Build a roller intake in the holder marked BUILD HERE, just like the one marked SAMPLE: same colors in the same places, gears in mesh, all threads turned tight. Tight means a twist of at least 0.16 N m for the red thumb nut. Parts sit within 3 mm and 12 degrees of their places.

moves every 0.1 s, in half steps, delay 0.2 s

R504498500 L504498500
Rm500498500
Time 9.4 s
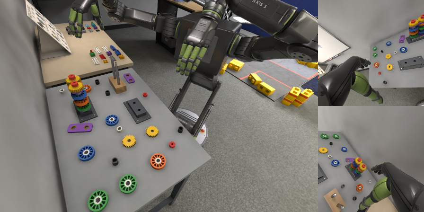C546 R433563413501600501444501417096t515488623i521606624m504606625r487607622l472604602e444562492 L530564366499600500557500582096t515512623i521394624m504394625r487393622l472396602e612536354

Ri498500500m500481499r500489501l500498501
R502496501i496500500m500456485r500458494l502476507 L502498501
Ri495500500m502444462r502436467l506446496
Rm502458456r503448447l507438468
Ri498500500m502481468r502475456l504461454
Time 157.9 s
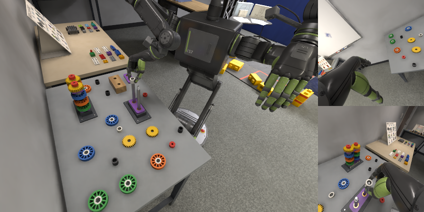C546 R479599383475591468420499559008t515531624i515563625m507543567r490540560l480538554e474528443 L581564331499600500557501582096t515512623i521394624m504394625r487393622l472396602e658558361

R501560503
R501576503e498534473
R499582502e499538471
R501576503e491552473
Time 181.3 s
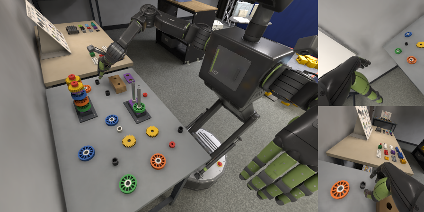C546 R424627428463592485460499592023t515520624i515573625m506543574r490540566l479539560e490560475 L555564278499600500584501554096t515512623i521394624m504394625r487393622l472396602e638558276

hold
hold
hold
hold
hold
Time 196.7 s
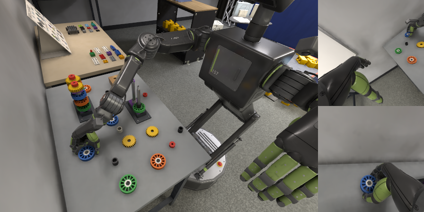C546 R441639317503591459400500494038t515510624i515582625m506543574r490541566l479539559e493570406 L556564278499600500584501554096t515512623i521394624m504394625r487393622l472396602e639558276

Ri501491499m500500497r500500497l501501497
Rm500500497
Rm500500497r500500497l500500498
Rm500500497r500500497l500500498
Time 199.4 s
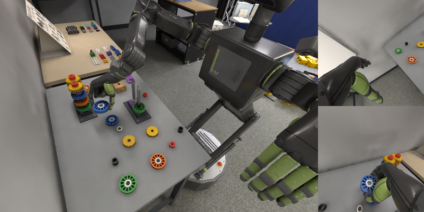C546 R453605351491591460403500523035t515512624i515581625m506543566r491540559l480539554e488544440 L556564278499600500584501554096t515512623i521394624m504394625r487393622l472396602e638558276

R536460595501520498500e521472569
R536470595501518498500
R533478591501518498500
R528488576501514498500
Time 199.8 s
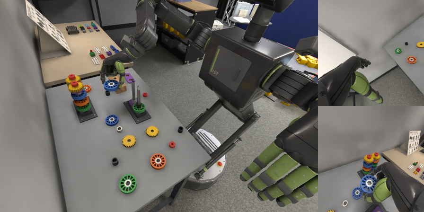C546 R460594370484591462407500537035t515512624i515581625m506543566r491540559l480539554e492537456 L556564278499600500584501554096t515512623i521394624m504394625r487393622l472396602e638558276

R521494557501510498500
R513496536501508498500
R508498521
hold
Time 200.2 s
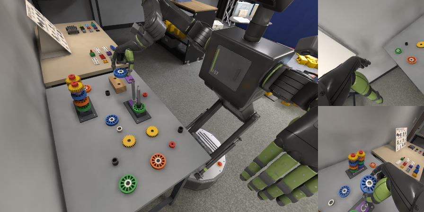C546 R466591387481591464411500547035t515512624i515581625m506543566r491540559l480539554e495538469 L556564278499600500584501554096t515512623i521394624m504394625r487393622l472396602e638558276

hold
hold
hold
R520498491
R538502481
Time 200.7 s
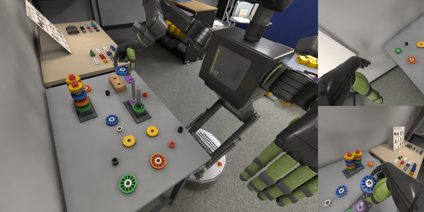C546 R467591389481591464412500548035t515512624i515581625m506543566r491540559l480539554e496538470 L555564278499600500584501554096t515512623i521394624m504394625r487393622l472396602e638558276

R549508474
R549512474e499480460
R534520483
R515524495
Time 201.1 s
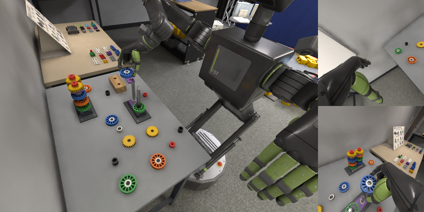C546 R474592386481591464412500548035t515512624i515581625m506543566r491540559l480539554e495536465 L555564278499600500584501554096t515512623i521394624m504394625r487393622l472396602e638558276

R504528500
R501528503
R501530503499498497500
R501534503
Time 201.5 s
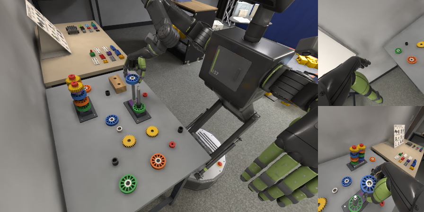C546 R478597383481591465412500548035t515512624i515581625m506543566r491540559l480539554e494535460 L556564278499600500584501554096t515512623i521394624m504394625r487393622l472396602e638558276

R502548504500500500500
R502562504
R501572503e482528475
R501576503e482530475
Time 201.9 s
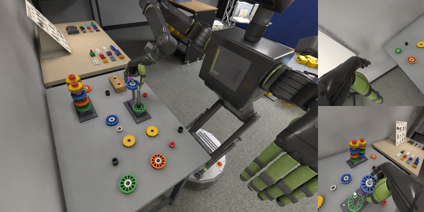C546 R478606383482592464412501548035t515512624i515581625m506543566r491540559l480539554e492539458 L556564278499600500584501554096t515512623i521394624m504394625r487393622l472396602e638558276

R503562502
R503544502
R501520503
R501504503
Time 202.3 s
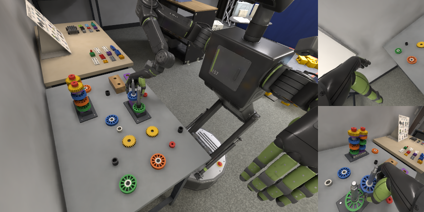C546 R479622383482592465412501548035t515512624i515581625m506543566r491540559l480539554e488546453 L555564278499600500584501554096t515512623i521394624m504394625r487393622l472396602e638558276

hold
hold
Rt500507500i500493500l500499501
Rt500502500i500498500l500500501
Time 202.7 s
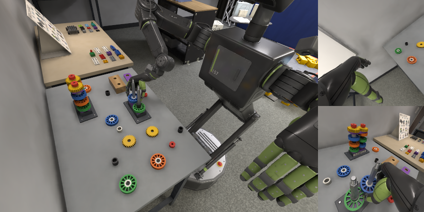C546 R479625383482592464412501548035t515512624i515581625m506543566r491540559l480539554e487548452 L556564278499600500584501554096t515512623i521394624m504394625r487393622l472396602e638558276

Rt500499500i500501500l500501500
Rt500497500i500503500l500501500
Rt500495500i500505500
Rt500494500i500506500m500500504r500500502l500500502
Rt500497500i500504500m500500506
Rm500500506r499501504
R501494503m500500505r499500504l500500502
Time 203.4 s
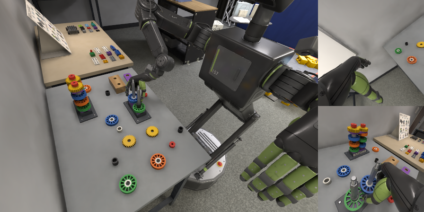C546 R479625383482592464412501548044t515506624i515587626m506543568r491540560l479539555e487548452 L556564278499600500584501554096t515512623i521394624m504394625r487393622l472396602e638558276

R501474503r499501503
R501450503r500500502l500500502
R502424501r500500502l500500502
R501406503
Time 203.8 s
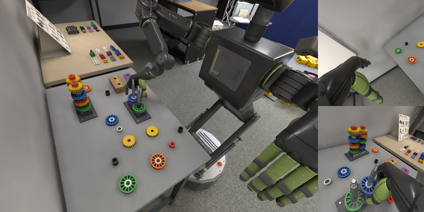C546 R479621383482592464412501548045t515505624i515588626m506543574r490541564l478539557e488547453 L555564278499600500584501554096t515512623i521394624m504394625r487393622l472396602e638558276

R499398502l501500502e527452528
R499400502r500499501e529454525
R494416506500498500500
R483440513500494500500
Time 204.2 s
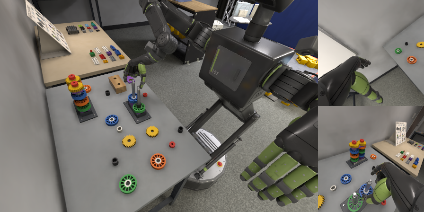C546 R478601383482592464412501548045t515506624i515588626m506543574r490541566l479539559e492538459 L556564278499600500584501554096t515512623i521394624m504394625r487393622l472396602e638558276

R461470525499490502500
R439494538499488502500
R422516546500486500500
R415530551500482500500e508554568
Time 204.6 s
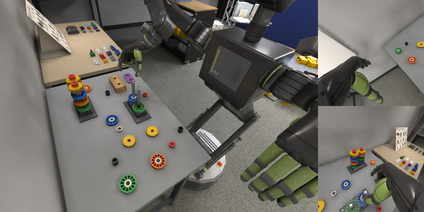C546 R472590387483591463410501543045t515506624i515588626m506543574r490540566l479539560e496536468 L556564278499600500584501554096t515512623i521394624m504394625r487393622l472396602e638558276

R415542551499482502500e511554563
R420552547499482502500e510554553
R428566540499482502500e505560541
R438578537499482502500e503562533
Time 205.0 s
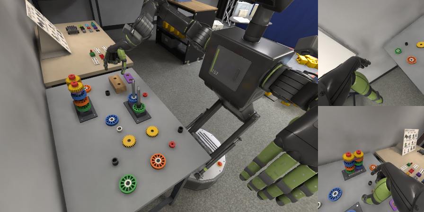C546 R454598397489592462405501531045t515506624i515588626m506543574r490540566l479539560e498547482 L555564278499600500584501554096t515512623i521394624m504394625r487393622l472396602e638558276

R454588528499482502500
R469590521499484502500
R484576511499488502500e497540505
R493558503500492500500
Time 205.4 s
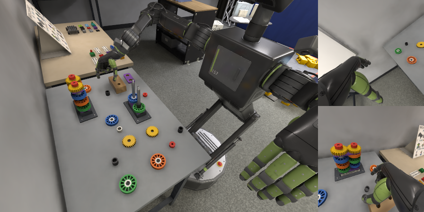C546 R442616404494592460401501517045t515506624i515588626m506543574r490540566l479539560e498559489 L555564278499600500584501554096t515512623i521394624m504394625r487393622l472396602e638558276

R500538500500496500500
R503520499
hold
hold
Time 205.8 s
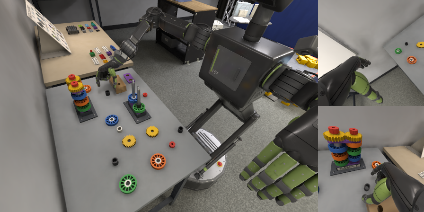C546 R440628405496592460401501512045t515506624i515588626m506543574r490540566l479539560e498565490 L555564278499600500584501554096t515512623i521394624m504394625r487393622l472396602e638558276

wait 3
R501498498
R502498497
hold
hold
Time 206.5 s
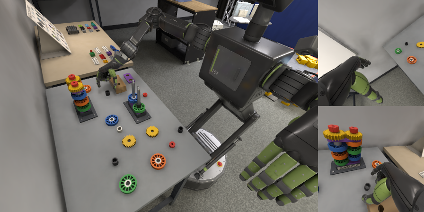C546 R440628405496591460401501512045t515506624i515588626m506543574r490540566l479539560e498565490 L555564278499600500584501554096t515512623i521394624m504394625r487393622l472396602e638558276

hold
R501516503t500512500i500489500
R501536503499498502500
R502542501t500511500i500489500
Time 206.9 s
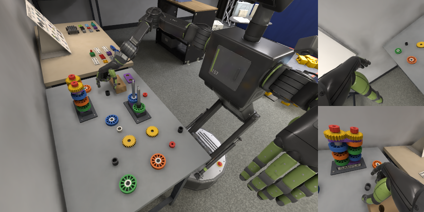C546 R440628404496591460401501512045t515506624i515588626m506543574r490540566l479539560e497565489 L555564278499600500584501554096t515512623i521394624m504394625r487393622l472396602e638558276

R502536501t500502500i500498500l500500499
R502520501t500506499i501494499m500500498r500501498l500500498
R502504501t501508499i501492499m500500497r500500497l501500497
Rt501508499i501491499m500500497r500500497
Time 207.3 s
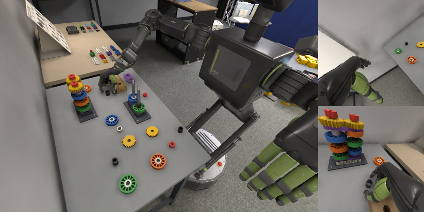C546 R440637404496591460401500511027t515517624i515577626m506543574r490540566l479539560e496568488 L555564278499600500584501554096t515512623i521394624m504394625r487393622l472396602e638558276

Rt500507499i500493499m500500497r500500497l501501497
R502498501t499501501i499498501m500500503r500500502l500500502
Rt499500501i499499501r500500503
Rt499500501i499498501
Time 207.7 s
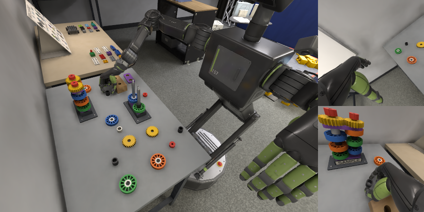C546 R440637404496591459401500511014t516526623i516567624m506543570r490540563l479539556e496568488 L555564278499600500584501554096t515512623i521394624m504394625r487393622l472396602e638558276

Rt500503500i500495500
Rt500504500i500494500
Rt500504500i500494500
Rt500501500
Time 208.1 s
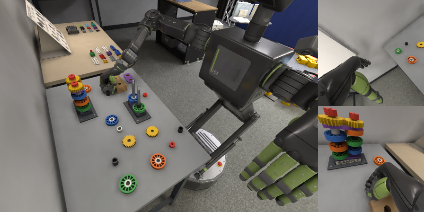C546 R440637404496591459401500511012t515527624i515564626m506543574r490540566l479539559e496568488 L555564278499600500584501554096t515512623i521394624m504394625r487393622l472396602e638558276

Rt501503499i501495498
Rt501507498i501493497m500500497r500500497l500500498
hold
Rt500509498i501493498m500500497r500500497l501500497
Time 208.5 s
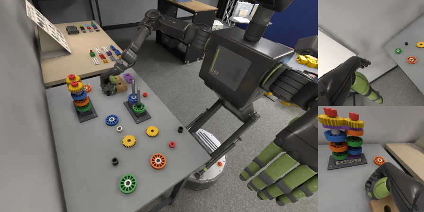C546 R440637404496591459401500511010t515527624i515561626m506543574r490540566l479539559e496568488 L555564278499600500584501554096t515512623i521394624m504394625r487393622l472396602e638558276

Rm500500497r500500497l501501497
Rm500500497r500500497
Rl501499499
hold
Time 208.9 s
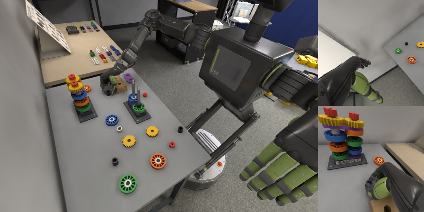C546 R440637404496591459401500511009t515528624i515561625m507543570r490540562l479539556e496568488 L555564278499600500584501554096t515512623i521394624m504394625r487393622l472396602e638558276

Rt501508498l501499499
hold
hold
hold
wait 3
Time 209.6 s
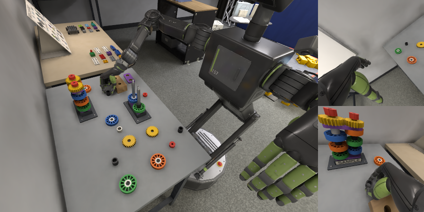C546 R440637404496591459401500511009t515529624i515562625m507543568r490540560l480538554e496568488 L555564278499600500584501554096t515512623i521394624m504394625r487393622l472396602e638558276

hold
R508478498500502500500
R517456496500506500500
R529434492502512501500
R539422486502516501500e500474496
R546412482500518500500e497468489
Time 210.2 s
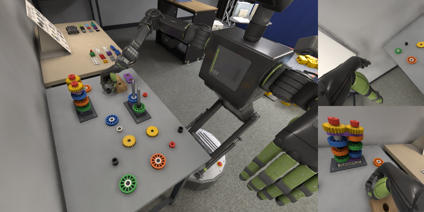C546 R442631404494591460401500514009t515529624i515562625m507543568r490540560l480538554e497567489 L555564278499600500584501554096t515512623i521394624m504394625r487393622l472396602e638558276

R552412480500520500500e496460483
R555412480500520500500e492460474
R556414478501520498500e490458470
R560418476501520498500e489450460
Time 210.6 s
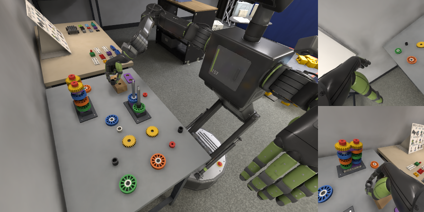C546 R452613400488591461404499528009t515529624i515562625m507543568r490540560l480538554e497560487 L555564278499600500584501554096t515512623i521394624m504394625r487393622l472396602e638558276

R565424474500520500500
R571436473500520500500
R573450472501518498500
R564466476501516498500
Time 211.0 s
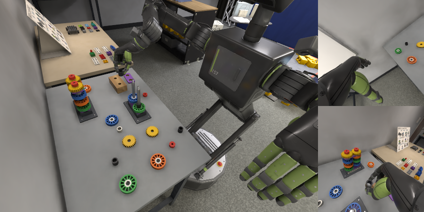C546 R465596394482591463410499543009t515529624i515562625m507543568r490540560l480538554e495551480 L555564278499600500584501554096t515512623i521394624m504394625r487393622l472396602e638558276

R548482483500512500500
R531494488500506500500
R518496494501502498500
R508498498501502498500
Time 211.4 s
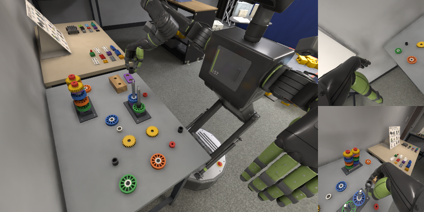C546 R477590390478591466415499552009t515529624i515562625m507543568r490540560l480538554e493542468 L556564278499600500584501554096t515512623i521394624m504394625r487393622l472396602e638558276

hold
hold
hold
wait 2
R501500506
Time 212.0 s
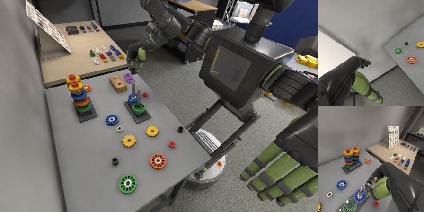C546 R479590389478592466415499553009t515529624i515562625m507543568r490540560l480538554e493540466 L556564278499600500584501554096t515512623i521394624m504394625r487393622l472396602e638558276

hold
hold
hold
R501502484500498500500
R499508467499496502500
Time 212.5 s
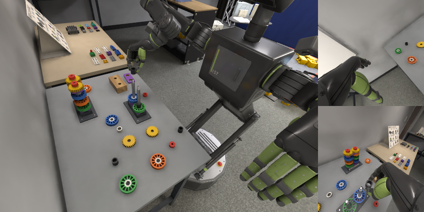C546 R479590389478592466415499553009t515529624i515562625m507543568r490540560l480538554e493541466 L556564278499600500584501554096t515512623i521394624m504394625r487393622l472396602e638558276

R499516471
R499524486
R500526496
R502526501e496504495
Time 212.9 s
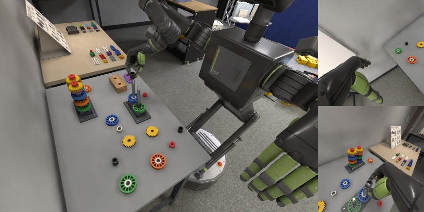C546 R478593384478591466414499551009t515529624i515562625m507543568r490540560l480538554e492541461 L556564278499600500584501554096t515512623i521394624m504394625r487393622l472396602e638558276

R502528504
R501530503
R502538501
R502550501
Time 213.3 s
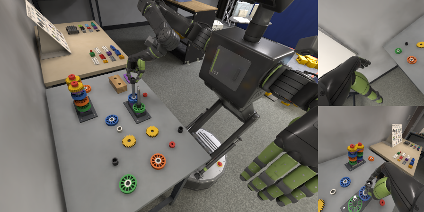C546 R478599383478591466414499551009t515529624i515562625m507543568r490540560l480538554e490542459 L556564278499600500584501554096t515512623i521394624m504394625r487393622l472396602e638558276

R501564503
R501570503
R501560503
R501542503
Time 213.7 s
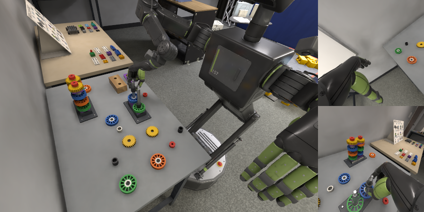C546 R478612383478591466414499551009t515529624i515562625m507543568r490540560l480538554e488548457 L556564278499600500584501554096t515512623i521394624m504394625r487393622l472396602e638558276

R502520501498500499500
hold
R501498503
hold
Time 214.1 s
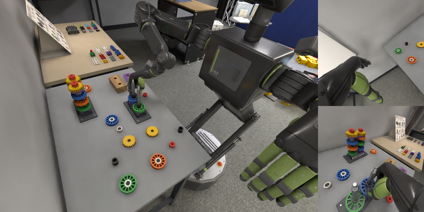C546 R478620383479591465414500551009t515529624i515562625m507543568r490540560l480538554e486553454 L556564278499600500584501554096t515512623i521394624m504394625r487393622l472396602e638558276

Rt501506499i501494499
Rt500502500i500498500
R501496503t500499500i500501500
Rt500497500i500503500
Rt500495500i500505500
Rt501483500i500519499m500500502r500500502l500500502
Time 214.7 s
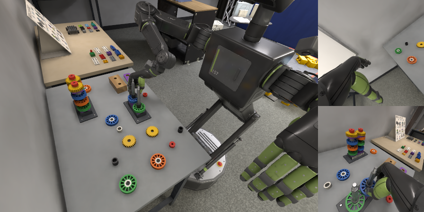C546 R478620383479591465414500551010t515528624i515563626m507543568r490540560l480538554e486553455 L556564278499600500584501554096t515512623i521394624m504394625r487393622l472396602e638558276

Rt500476500i499526499r500501504
Rt500481500m500501503l499501504
Ri500511500m500500504r500501503l500500503
Rr500500502l500500503
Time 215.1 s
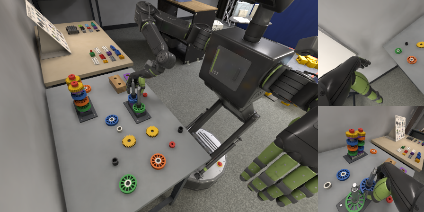C546 R478620383479591465414500551033t515513625i515579625m507543570r490540562l479538556e486553455 L556564278499600500584501554096t515512623i521394624m504394625r487393622l472396602e638558276

hold
Rr500500501
R501496503
R501478503
R501454503e509472508
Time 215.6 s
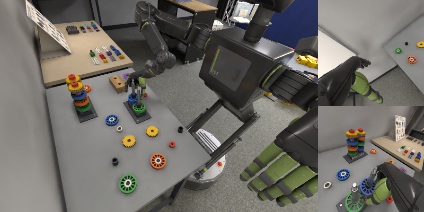C546 R478620383479591465414500551049t515503624i515591625m507543574r490540565l479539559e486553455 L556564278499600500584501554096t515512623i521394624m504394625r487393622l472396602e638558276

R501428503e515458514
R500408500
R499402502502500501500
R498404503
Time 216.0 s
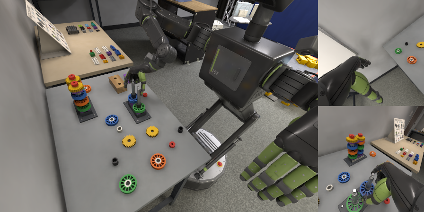C546 R478610383479591465414500551049t515503624i515591625m507543574r490541566l479539559e488548457 L555564278499600500584501554096t515512623i521394624m504394625r487393622l472396602e638558276

R489422507500502500500
R476444513500504500500
R453470523500504500500
R433494532500504500500
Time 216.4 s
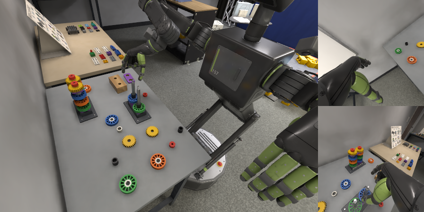C546 R477591384478591466414499552049t515503624i515591625m507543574r490541566l479539559e492540461 L556564278499600500584501554096t515512623i521394624m504394625r487393622l472396602e638558276

R420518538500506500500
R414534541500506500500e500532535
R414544541500506500500e500532531
R418548539499508502500e497532524
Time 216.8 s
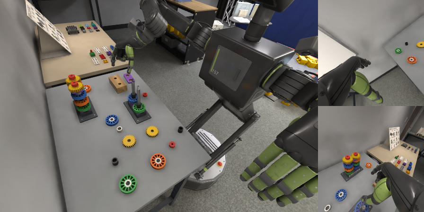C546 R463589389478592467416499555049t515503624i515591625m507543574r490541566l479539559e492543468 L556564278499600500584501554096t515512623i521394624m504394625r487393622l472396602e638558276

R420552538499508502500
R421554536499506502500
R420558538500506500500
R421556536499506502500
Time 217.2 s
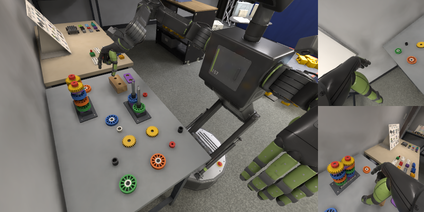C546 R444599398476592468419500559049t515503624i515591625m507543574r490541566l479539559e492550473 L555564278499600500584501554096t515512623i521394624m504394625r487393622l472396602e638558276

R423558537499506502500
R424558536499506502500
R426558532499506502500
R433556529500506500500
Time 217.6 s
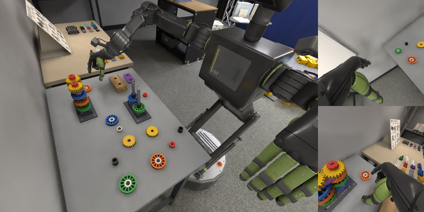C546 R427612406475592469422500562049t515503624i515591625m507543574r490541566l479539559e490557474 L555564278499600500584501554096t515512623i521394624m504394625r487393622l472396602e638558276

R449548522500506500500
R466536514
R483524508
R492514505e496502491
